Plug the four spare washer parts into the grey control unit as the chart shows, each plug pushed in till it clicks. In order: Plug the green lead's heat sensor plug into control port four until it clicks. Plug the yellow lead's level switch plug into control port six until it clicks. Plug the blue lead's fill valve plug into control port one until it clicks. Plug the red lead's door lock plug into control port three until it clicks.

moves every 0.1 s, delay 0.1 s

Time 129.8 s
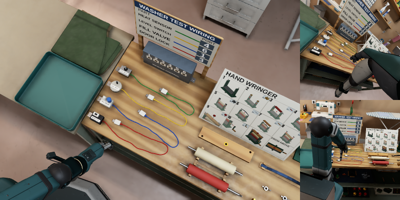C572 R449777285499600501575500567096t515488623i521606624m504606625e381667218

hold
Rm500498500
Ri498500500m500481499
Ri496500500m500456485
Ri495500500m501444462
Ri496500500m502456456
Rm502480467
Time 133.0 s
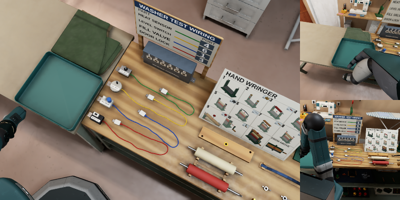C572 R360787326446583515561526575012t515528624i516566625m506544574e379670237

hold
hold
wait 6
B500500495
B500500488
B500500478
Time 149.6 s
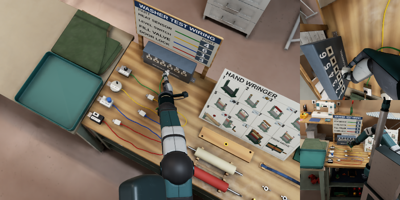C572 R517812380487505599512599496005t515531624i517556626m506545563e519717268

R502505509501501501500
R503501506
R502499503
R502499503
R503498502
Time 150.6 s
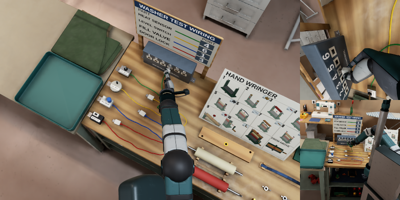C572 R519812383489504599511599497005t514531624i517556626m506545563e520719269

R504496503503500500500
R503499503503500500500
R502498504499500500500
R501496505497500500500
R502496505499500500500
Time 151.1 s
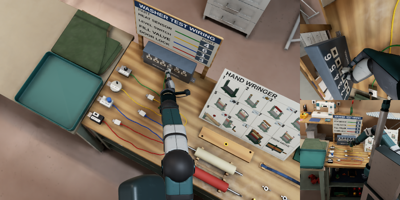C572 R520812384489503599511599498005t515531624i517557626m506545563e520719269

R503497505502500500500
hold
R502498503500500500500
R502498504
hold
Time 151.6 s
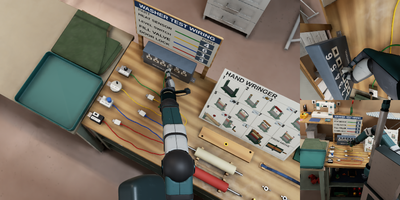C572 R520812384489504599511599497005t515532624i517557626m506545563e520719269

hold
R501498502t502511497i501488496
R500498501t501504499i501496499
Rt500499500i500501500
R499498501500500500500t500497500i500503500
R497498496497499500500t500494500i500504499
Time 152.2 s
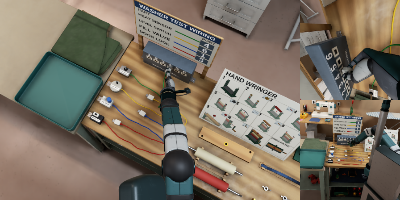C572 R520812384489504599511599497006t514531624i516559626m506545563e520719269

R495498490495499499500i499507499m500498503
R494499486493499499500t501499500m500498505
R494499488493499500500t501502500i499504500m500499507
R496500493i499500500m500500504
hold
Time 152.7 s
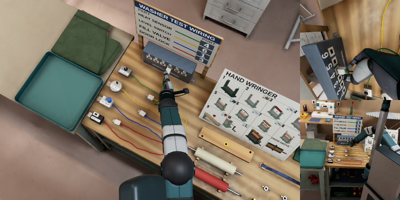C572 R517811379488514598512598487012t515528624i515567626m507543569e519715267

Ri500498500m500500502
Rt500504500i501494500m500500505
R500500499
Rt500504500i501494500
Rt500504500i500494500
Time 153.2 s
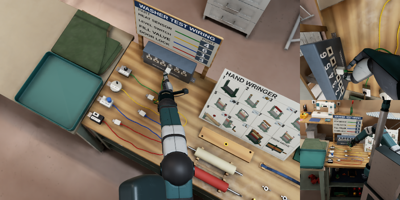C572 R517811379488514598512598487006t515531624i516562626m507543573e519715267

Rt500504500i500495500
Rt500504500i501494500
Rt500504500i501494500
Rt500504500i501494499
Rt500502499
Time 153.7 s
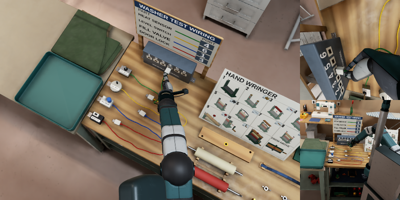C572 R517811379488514598512598487000t515536625i516555626m507543574e519714267

Rt500508498i501490497m500500498
Rt501513496i502485495m500500497
Rt502515495i503484494m500500497
Rm500500497
R501499501m500500497
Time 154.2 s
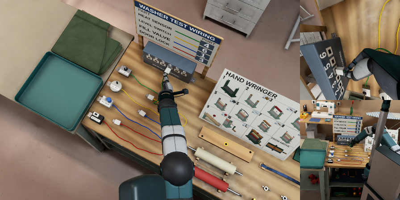C572 R517811379488514598512598487000t515536625i517552626m507543571e519714267

R501499503t501515495m500500497
R502499505m500500497
R503499506
R504498508m500500497
R505497510
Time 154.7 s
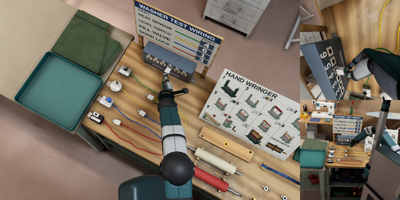C572 R517811380488515598512598487000t513537624i518553626m507543567e519715268

R505497509500501500500i501484494m500500497
R506496509
R505497510
R503497512m500501499
R503498511
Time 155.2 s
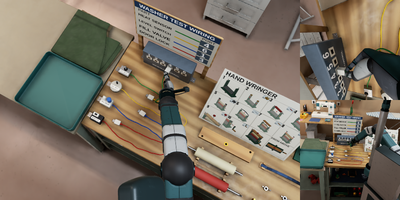C572 R518811381488516598512598486000t511538624i516553626m507543564e519716268

R503497509
hold
hold
R501498504t505512496i502487495m500501500
R498499500t505503499i501498499m500500504
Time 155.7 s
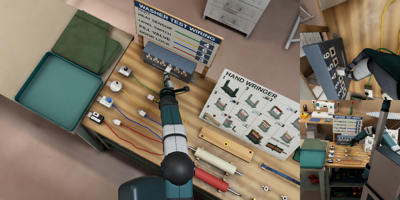C572 R519811381489516598512598486000t511538624i516553626m507544563e519716268

R497500497501499500500t504493500i499511500m500501507
R497500495500498499500t503490500i498515500m500501508
R499500493497494494500t502489501i499513499m500500506
R503499493494490489500t500493500i499507499m500500502
R506498492491485485500t500498500i500501499m499500501
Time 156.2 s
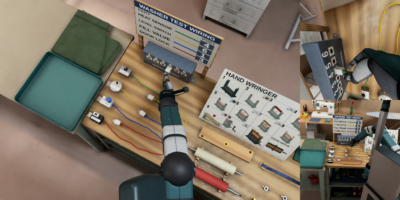C572 R518811378482520596521596484014t515527624i515567625m507545572e520713267

R506497490490480482500m499499501
R507494489489477481500m500499502
R508493488489476481500
R507491488492475482500
R504489487495474483500
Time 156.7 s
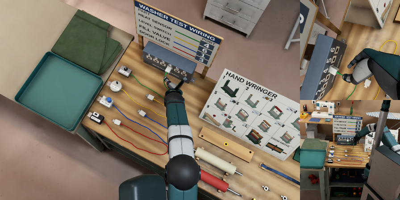C572 R520810372459545579556581483013t515527624i515566625m506544574e522709264

R499486486499473483500
R496482486501472483500
R493480486503471483500
R491482486503471482500
R490489488502471482500
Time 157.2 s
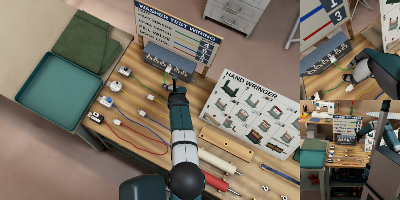C572 R518801363441564550580555523013t515527624i515566625m507544574e523699257

R490496490501471482500
R490504491500471482500
R490510492499471482500
R490518493499471482500
R491523494499471483500
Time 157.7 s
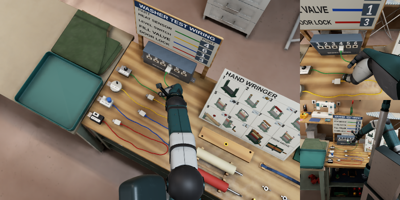C572 R513805357448583518569529566013t515527624i515566625m507544574e522699257

R493521495499477486500
R495516497500484491500
R497509499500492495500
hold
hold
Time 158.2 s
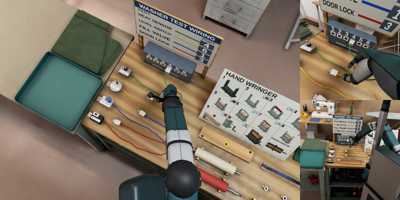C572 R511812355458591505554521582013t515527624i515566625m507544574e521703260

R500499499500500500500
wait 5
R487513511498496499500t500502500i500498500
R475525521496492497500t500503500m500500499
R477527518497494498500t500501500m500500501
R486521509499498500500t500503500i500498500m500500499
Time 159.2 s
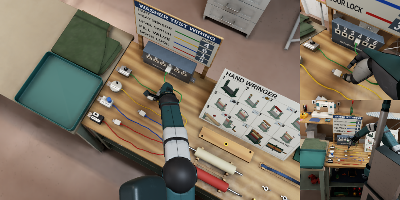C572 R506818359460592499549522584011t515529624i515565625m507544574e518709264

R493515502t500499500i500501500m500500501
R497512501t500503499i500498499m500500499
R499509501t500499500i500500501m500500501
R499507500
R499504498i500501501
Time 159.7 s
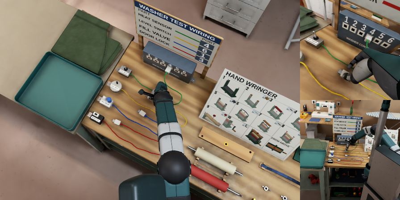C572 R502826362460592498548523585008t515531624i515564625m507544574e517717268

R498505496t500498501
R498505495500499500500
R498503496
R498503496
R498503495499500500500i500494500
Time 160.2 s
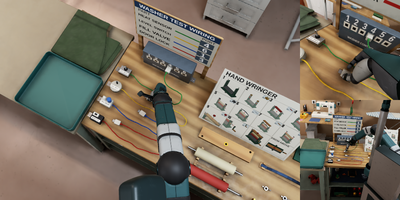C572 R501827360460592497547523585012t515528625i516565626m507544574e516716268

R499503495501500500500
R499502495504500501500i500494500
R499502494509501502500i501493500
R499502494513502502500i501494500
R498502493515501503500i501493500
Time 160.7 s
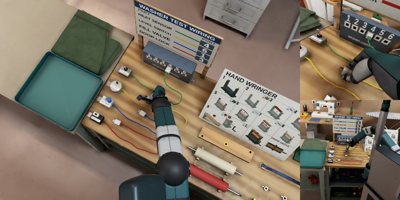C572 R500828358459591503547518586009t516527625i516558626m507544574e516714267

R498501494516501503500t500505499i501496499
R499501495514502503500t500507498i500496498m500500497
R500501497511503504500t500509498i500495498
R500501498509503504500i501494498m500500497
R500501498509503504500t501507499m500500497
